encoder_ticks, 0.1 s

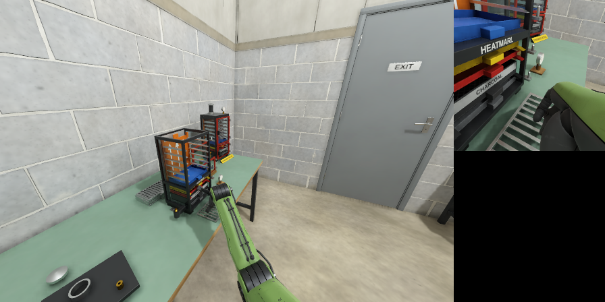R joints 43 11 78 -78 49, 721 -254 763, 30 30 -91, 71 -71 0, 29, tips 16 17 107, 16 78 107, 6 44 74, -10 40 67. Torso joints 498. Base. Head -28 21. Camera 135 -43 1293, 83 -43 -35, -46 -89 0
2535,2168,2930,1163,2608,29,16,17,107,16,78,107,6,44,74,-10,40,67,498,0,0,2048,1734,2283

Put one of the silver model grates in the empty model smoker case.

2533,2169,2937,1160,2609,29,16,16,107,16,78,107,6,44,74,-10,40,67,498,4,0,2039,1734,2283
